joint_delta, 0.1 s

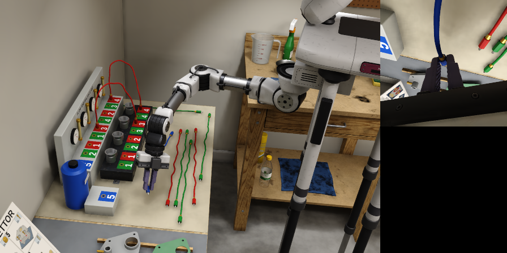R joints 9 88 -94 99 89 -62 140, 631 431 80, -2 42 -91, -77 -58 -25, 12. Torso joints 659. Base. Camera 166 1473 1087, 25 -80 -55, -94 -33 5

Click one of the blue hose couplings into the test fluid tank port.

R470530495481483472459488 B500500500
